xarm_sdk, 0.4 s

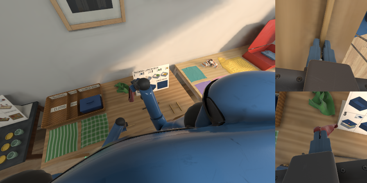R 498 -130 1121, 57 14 -81, 31 -95 5, 2. L 290 43 793, 0 1 -100, -100 2 0, 9. Base. Camera 94 -24 1726, 49 -18 -85, -35 -94 0
right.set_servo_cartesian([497.7, -130.3, 1120.6, 176.3, -35.8, 20.5])
right.set_gripper_position(15)
left.set_servo_cartesian([290.1, 42.9, 792.9, -179.9, 0.3, -91.0])
left.set_gripper_position(84)
base.move(0.0, 0.0, 0.0)

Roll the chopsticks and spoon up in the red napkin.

right.set_servo_cartesian([497.9, -130.4, 1120.4, 176.3, -35.8, 20.5])
right.set_gripper_position(10)
left.set_servo_cartesian([270.2, 48.2, 781.3, -179.9, 0.2, -90.5])
left.set_gripper_position(62)
base.move(0.1, 0.1, 0.0)
